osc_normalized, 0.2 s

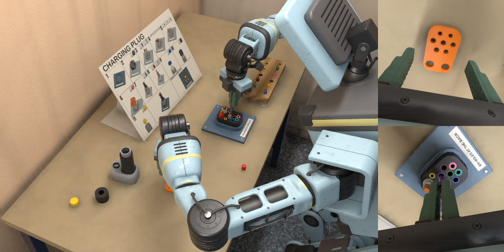R 470 -25 103, 0 -1 -100, -92 40 0, 5. L 502 307 45, 0 -1 -100, 96 27 0, 76. Base. Camera 42 988 1091, 36 -60 -71, -86 -52 0

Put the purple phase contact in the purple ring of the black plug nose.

[-0.005, -0.003, -0.041, 0.000, 0.000, 0.000, 1.00, 0.000, 0.000, 0.000, 0.000, 0.000, 0.000, -0.37, 0.000, 0.000, 0.000]
